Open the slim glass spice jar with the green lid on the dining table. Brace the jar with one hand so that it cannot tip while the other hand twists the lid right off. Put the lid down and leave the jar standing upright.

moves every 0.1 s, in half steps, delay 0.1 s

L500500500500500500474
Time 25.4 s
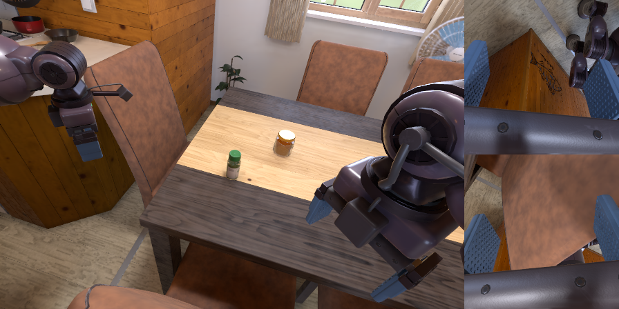C541 R540566288500600500548500412094e564539207 L424594359500600500549500413094e340557336

R499498510506496497500 L514502505500508500500
R497498528515490491500 L535504514500518500500
R496496544524486486500 L558506522500530500500
R495496554528482483500 L570506527500536500500
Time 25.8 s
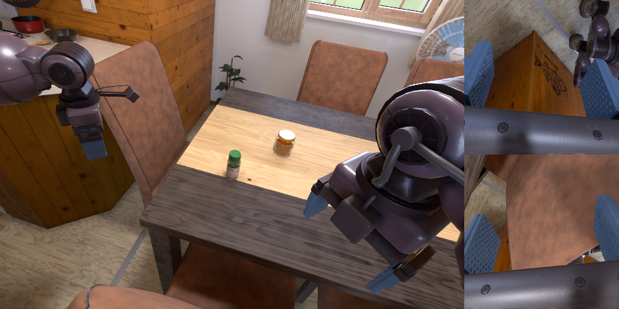C541 R539566292505599509553506416094e563539208 L430595361500600500539500408071e346555342

R492492556530480483500 L574506528500540500500
R492492556530480483500 L574506528500540500500
R492494556530482481500 L573506530500540498500
R492494556530482481500 L573506530500540498500
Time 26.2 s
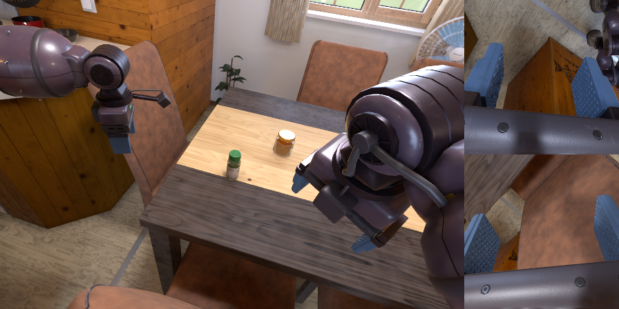C541 R538565304514594531565515426094e562540211 L445596367500600500511500401068e359549352

R490492555530480481500 L574506528500540500500
R492492556532480483500 L576508528500538500500
R492494556532480483500 L576508528500538498500
R490492555530480483500 L574508528500540498500
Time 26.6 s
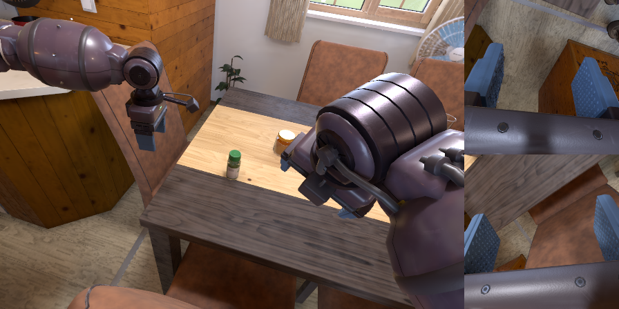C541 R536563315520583553577520440094e561542213 L460598373500600499484499401068e375541359

R490490555530482481500 L574506528500540498500
R490490555530482481500 L574504528502540500500
R490492555532480483500 L574506528502540500500
R490490555532480483500 L574508528500540500500
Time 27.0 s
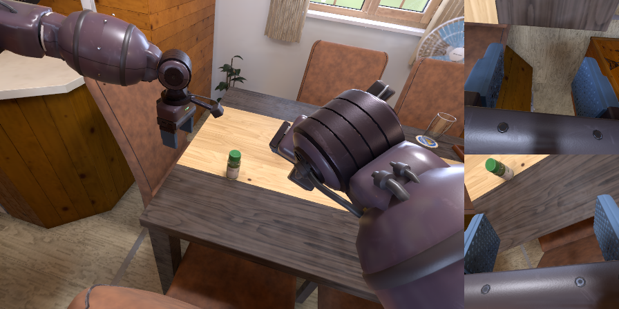C541 R534561327521567571587521455094e560546217 L475599379500600500456500410068e393531362

R491490553530480481500 L574508528500538498500e588470501
R489490553530480481500 L576506528500538498500e589482499
R489492553530480483500e492528515 L574510528500540500500e587490499
R489488553532482483500 L574512528500540500500
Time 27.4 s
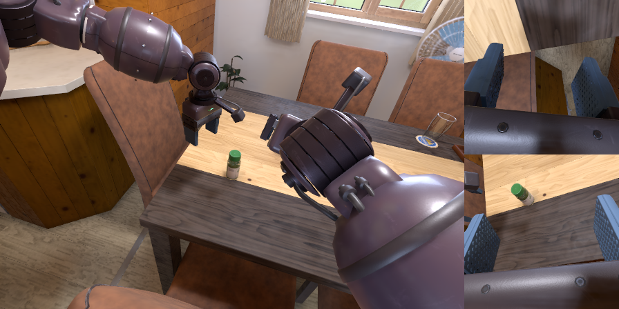C541 R532560338517548586594517472094e560551220 L490601385500600500433499425068e411526362

R485484551532482481500 L570518525500540498500
R485492551530480481500 L566526527500540498500
R493494554530480483500 L568538527500538500500
R491492551530482483500 L560540524500536500500
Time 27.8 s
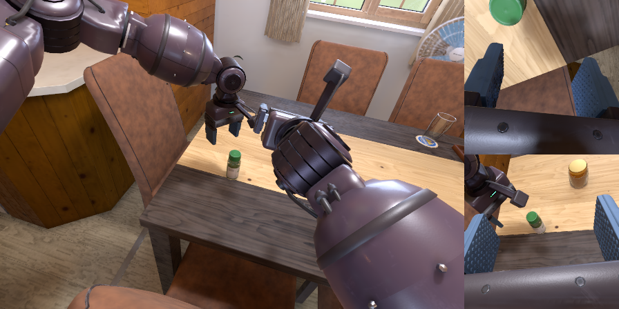C541 R529557348509526596599509488094e557557224 L504606390499600499415499447068e429528361

R486484543528484485500 L547536517502532498500
R486490537524486486500 L533534513502528498500
R495496526517490492500 L521528508500518500500
L510514505500508500500
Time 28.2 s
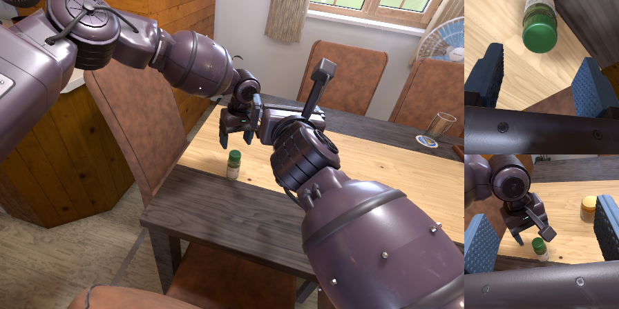C541 R527555356501510600600501499094e553564229 L512613393499600499407499464068e440533359

R500498502502498498500
hold
hold
hold
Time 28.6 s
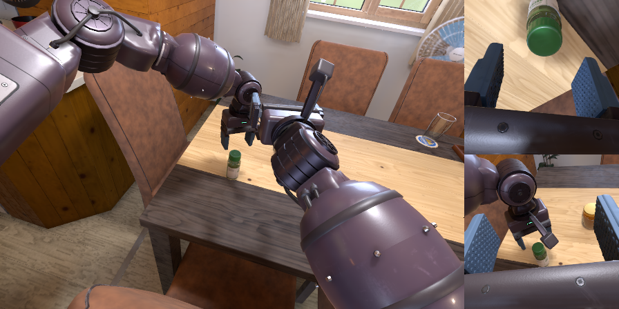C541 R527555356500509600600500500094e553564229 L512613393500600500406500465068e440533359

hold
hold
R498496500
hold
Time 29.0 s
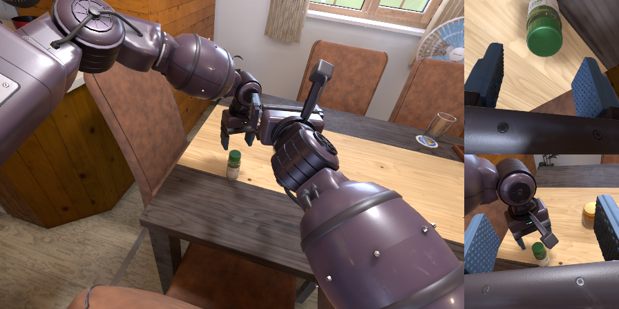C541 R527555356500509600600500500094e553564229 L512613393500600500407500465068e440533359

hold
hold
L500500500500500500492
L500516496
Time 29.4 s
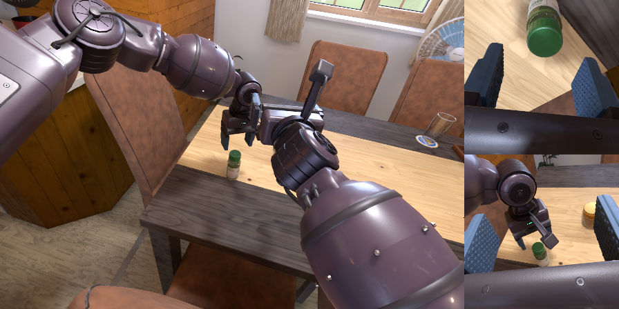C541 R527555356500509600600500500094e553563229 L512613393500600500407500465068e440533359

L501534490
L501548490
L501546494
L500536496
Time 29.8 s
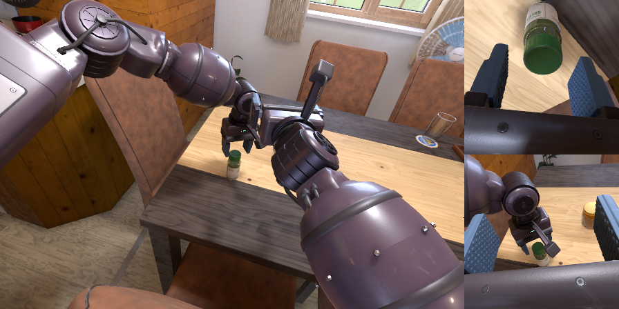C541 R527555356500509600600500500094e553564229 L512621392500600500406499465060e442536359

L500524498
hold
hold
R500500500
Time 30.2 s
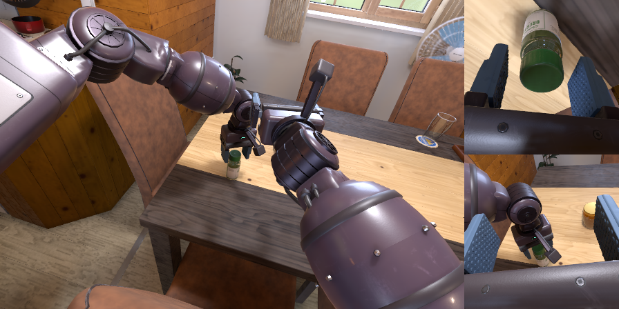C541 R527555356500509600600500500094e553564229 L512624391500600500406500465060e443538359

L500500500500500500460
L500500500500500500460
L500500500500500500460
hold
L500500500500500500460
L500500500500500500490
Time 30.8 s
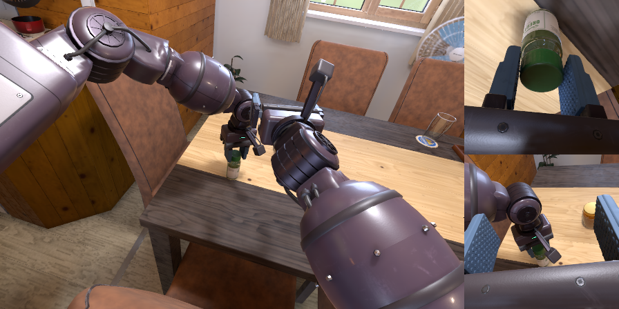C541 R527555356500509600600500500094e553564229 L512625391500600500406500465038e443538359

L500500500500500500490
L500500500500500500490
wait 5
L502470500500510500500
L502436498500520500500
L507408495500530498500
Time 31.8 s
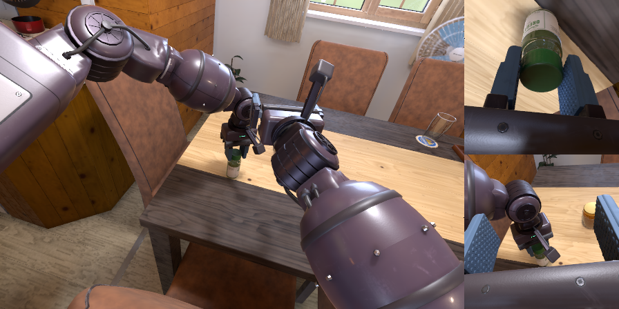C541 R527555357500509600600500500094e553564229 L512619392500600500404500471038e441535359

L507404491500536500500
L511404489500540500500
L515404487500542500500
L518404484500540500500
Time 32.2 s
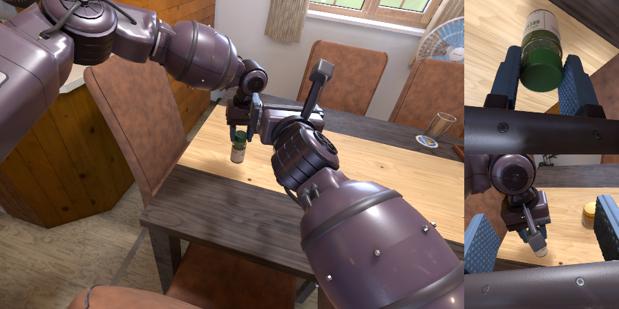C541 R527555356500509600600500500094e553564229 L514599389500600500400500497038e437528359

L520404480500540500500
L522406478500540500500
L522408478500540500500
L522406478500540500500
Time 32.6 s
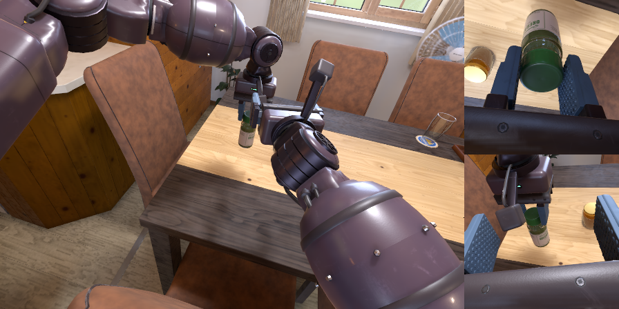C541 R527555356500509600600500500094e553564229 L519580385500600500403500525038e438522356

L523406476500540500500
L523406474498540500500
L523410472500540500500
L521412468500540500500
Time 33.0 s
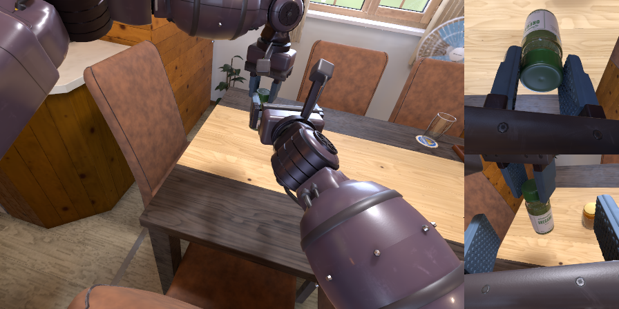C541 R527555356500509600600500500094e553564229 L523561380500600500414500552038e441517353

L518414460500540500500
L515420453500538500500
L511430447500536500500e506482484
L507446448500530500500e503490492
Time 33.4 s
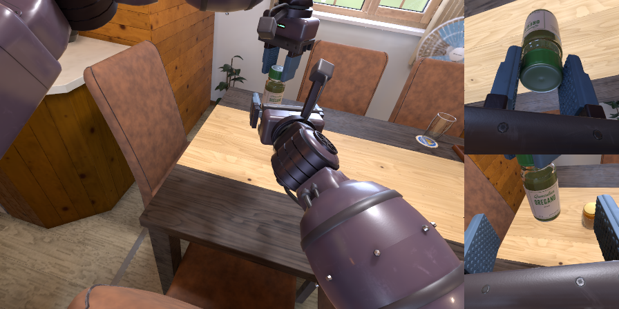C541 R527555356500509600600500500094e553563229 L527545371500600500431500573038e444512348

L502462456500524500500
L501480472500514500500
hold
hold
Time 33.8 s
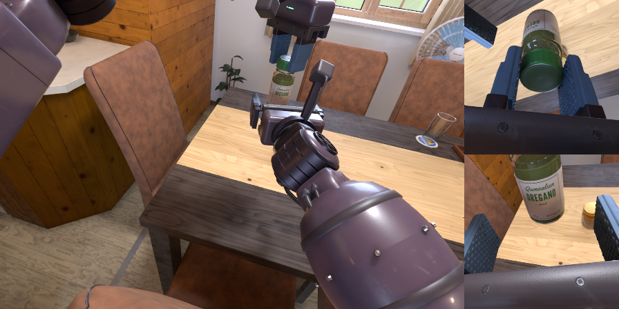C541 R527555356500509600600500500094e553564229 L527540365500600500440499580038e444511348

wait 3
L500500500
hold
hold
R502502520500500500491
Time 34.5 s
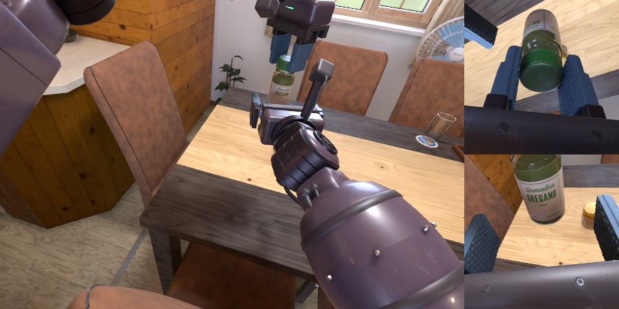C541 R527555356500509600600500500094e553564229 L527540365500600500440500580038e444511348

R504502543500500500476 L500500500
R502502557
R501502552500500500470
R502502538
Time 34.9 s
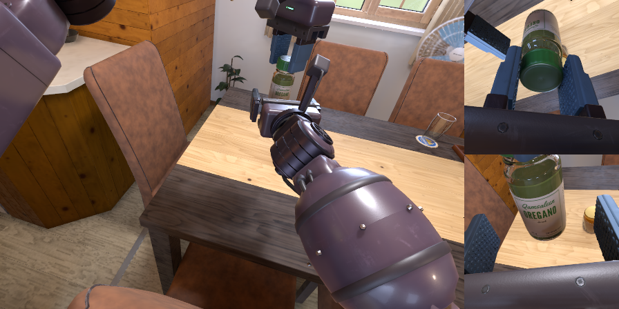C541 R527555365500509600600500500081e547561236 L527540365500600500440500580038e444511348

R502502522
R501502510
hold
hold
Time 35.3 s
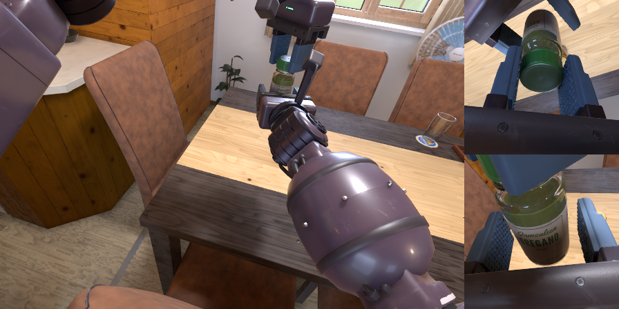C541 R528556369500509600600500500064e545560239 L527540365500600500440500580038e444511348

R498500500500500500460
R500500500500500500460
R500500500500500500460
R500500498500500500460
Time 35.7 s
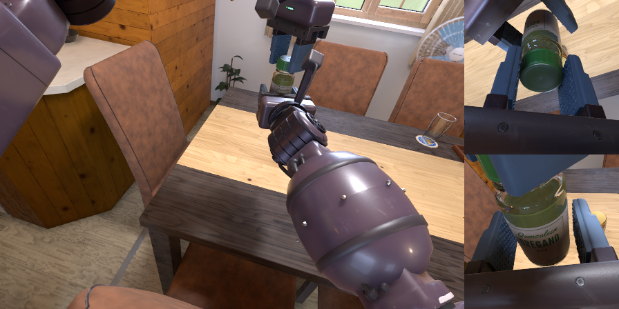C541 R528556369500509600600500500042e545560239 L527540365500600500440500580038e444511348

R498498500500500500460
R498500502498500500490 L502502500502502500500
R498500500498500500490
R498500500496498500490
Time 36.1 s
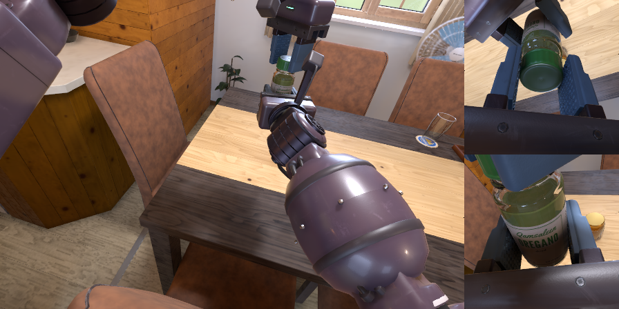C541 R528556369502507600600500498042e545562239 L527540365500600499439501579038e444511348

L500500500
hold
R496500500
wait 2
R496500500498496500500 L500500500504478500500
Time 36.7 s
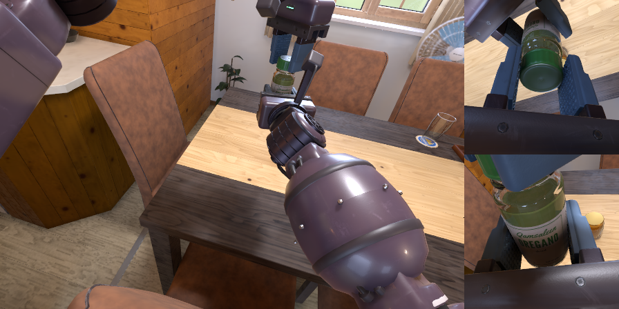C541 R528555369502508600600500498042e545562239 L527540365500600498439501579038e444511348

L500500500504450500500e498502502
R500500500 L502500500502418500500
L502500502502394500500e500500500
L500500500502382500500
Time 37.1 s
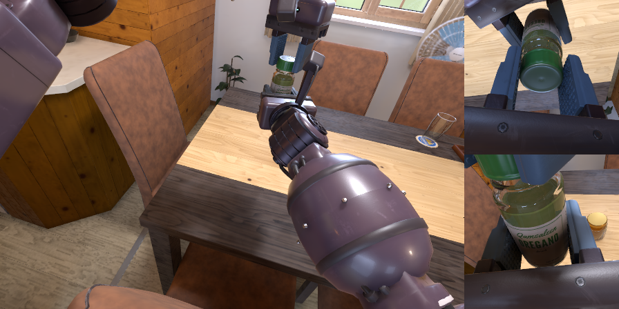C541 R528556369500508600600500500042e545561239 L527540365500600499409500541038e444511348

L500500500502382502500e502504502
L500500500502384502500
L502500502502382502500e502504502
L500498500502382502500
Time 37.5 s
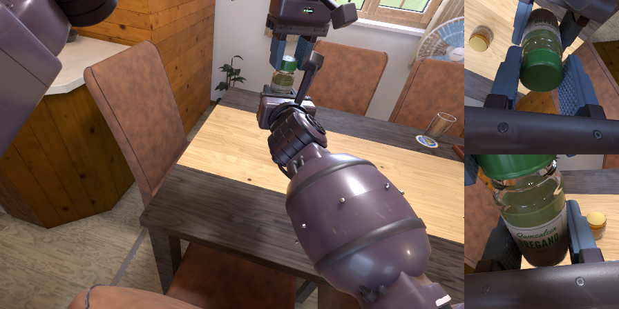C541 R528556369500508600600500500042e545562239 L527540365500600499408499461038e444511348

L498498500502384502500e498500500
L500498500502384502500
L500500500502384502500e498502500
L500502500502382502500
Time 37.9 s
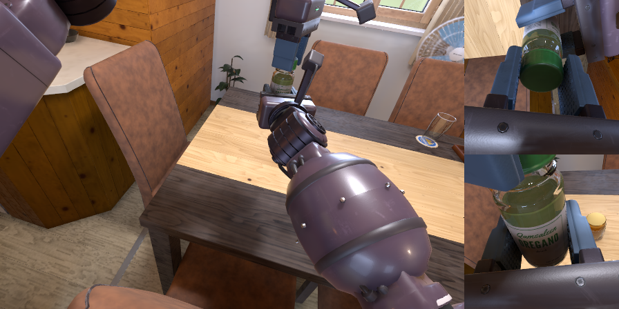C541 R527555369500507600600500500042e545561239 L527540365500600499465499406038e444511348

L500502500502382502500e500502502
L500500500502384502500
L500500500502384502500e502502502
L500498500502384502500
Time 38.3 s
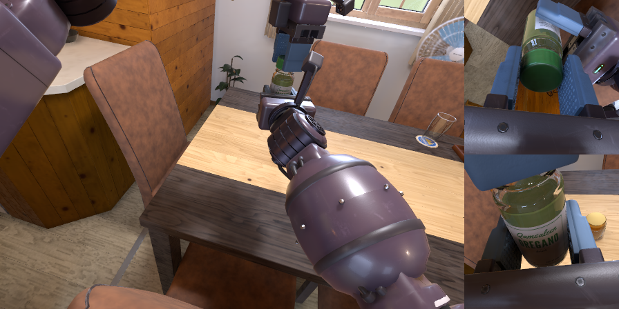C541 R528556369500507600600500500042e545562239 L527540365500600499545499411038e444511348

L498498500502382502500e500500500
L500498500502382502500e502504502
L500500498502384502500
L500502500502384502500e498504502
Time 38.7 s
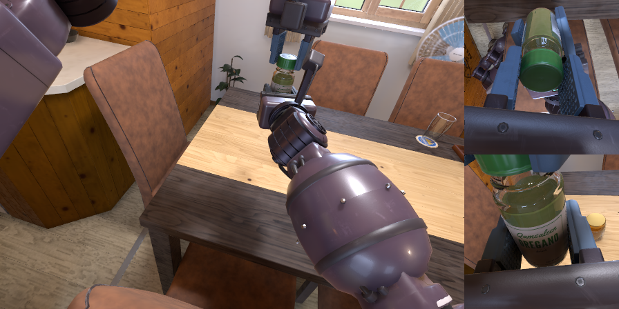C541 R527555369500507600600500500042e545562239 L527539365500600499596500472038e444511348

L502500500502384502500
L498498500502382502500e498500500
L498496498502382502500e500500500
L500498500502384502500e500504502
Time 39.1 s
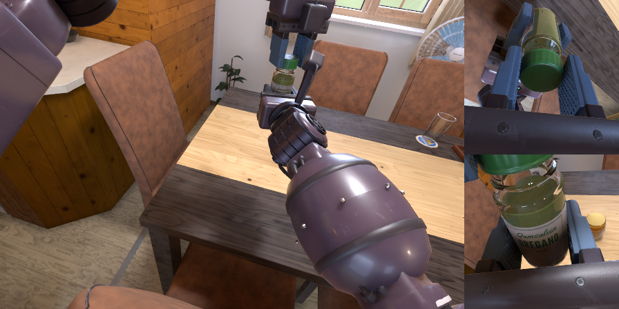C541 R527555369500507600600500500042e545561239 L527539365500600499586500551038e444512348

L502496500502390502500e502502500
L500492500502412500500e500502502
L498490498500442500500e504504502
L500496498500472500500e500506502
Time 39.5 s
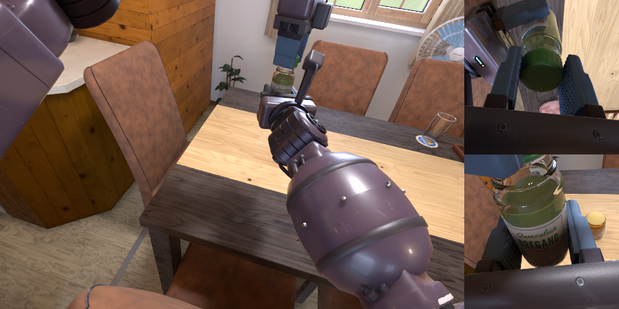C541 R527555369501508600600500499042e545561239 L527538365500600500540500591038e444512348

L502500500
L500498500500498500500
hold
R500502500
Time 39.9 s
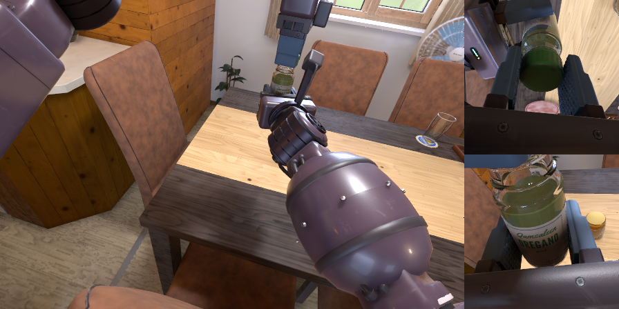C541 R527555369501508600600500499042e545560239 L527537365500600500536500593038e445513349

R500516500 L502498500e504506502
R500524500 L498490504e503514506
R498518500 L486488521500502500500e499512510
L473490546500504500500
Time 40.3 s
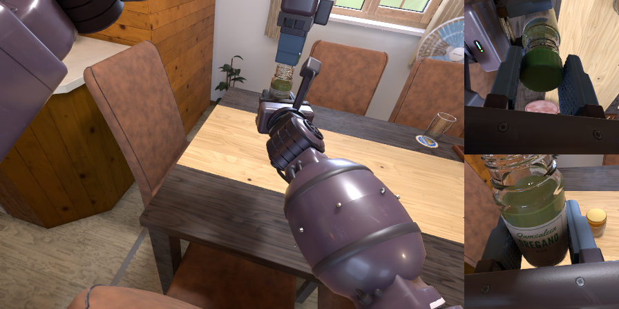C541 R528559369501508600600500499042e545563239 L526536366500600500537500593038e445514350

R498500500 L458492572500510500500
L449490589500516500500
L442492599500520500500
L440496600500520500500
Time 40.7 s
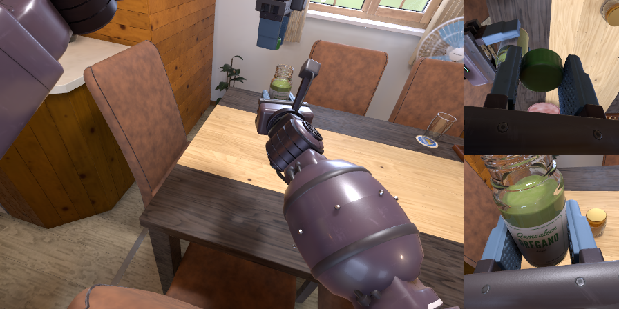C541 R527559369501509600600500499042e545564239 L517534383500600500546500589038e441515352

L438510596500522500500
L439530588502522500500
L443562567502522500500
L452588539500520500500e434538534
